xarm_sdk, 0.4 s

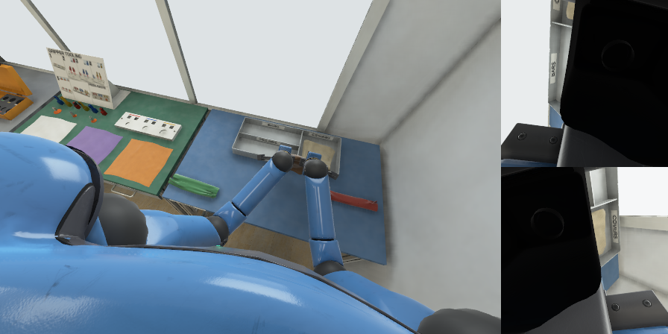R 611 -97 180, 68 0 -74, 74 0 68, 6. L 610 18 180, 67 0 -74, -74 -1 -67, 7. Base. Camera 95 20 897, 49 15 -86, 29 -96 0
right.set_servo_cartesian([611.0, -97.4, 180.3, 137.5, -0.2, 89.9])
right.set_gripper_position(58)
left.set_servo_cartesian([610.1, 17.8, 179.6, -137.6, -0.3, -89.7])
left.set_gripper_position(62)
base.move(0.0, 0.0, 0.0)

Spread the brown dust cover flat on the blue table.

right.set_servo_cartesian([591.1, -98.0, 152.8, 137.8, 0.1, 89.9])
right.set_gripper_position(21)
left.set_servo_cartesian([591.1, 18.2, 153.6, -137.8, -0.2, -89.6])
left.set_gripper_position(53)
